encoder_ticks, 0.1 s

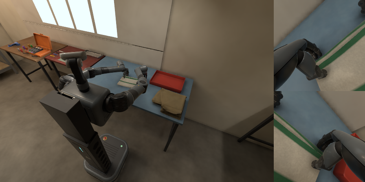R joints 70 25 -68 45 65 -55 27, 762 -122 24, -17 -3 -98, 97 17 -18, 48, tips 17 15 124, 26 79 125, 6 79 125, -15 79 121. L joints 67 25 -67 52 55 -59 44, 748 102 21, -17 0 -98, -98 2 17, 47, tips 17 -15 123, 26 -78 124, 6 -79 124, -15 -79 121. Torso joints 621. Base. Camera -324 -508 965, 66 28 -70, 40 -92 1
2839,2329,1274,2561,2783,1428,2359,48,17,15,124,26,79,125,6,79,125,-15,79,121,2810,2334,1283,2644,2674,1378,2552,47,17,-15,123,26,-78,124,6,-79,124,-15,-79,121,621,0,0,2048

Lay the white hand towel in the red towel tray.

2839,2319,1273,2545,2785,1434,2352,48,17,15,124,26,79,126,6,79,124,-16,78,121,2807,2330,1282,2638,2673,1383,2550,47,17,-15,123,26,-79,125,6,-79,125,-15,-79,121,621,0,0,2048
